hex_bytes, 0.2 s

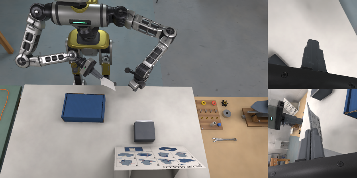R -112 1005 612, 81 28 -52, -50 78 -36, 0. L 104 1034 555, -8 100 -1, 73 6 68, 0. Base. Camera 1176, 8 88 47, 100 -9 0

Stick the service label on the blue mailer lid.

8D47CA7387C78794DFFFF7AB72D79E85880F5A9FF5800800800
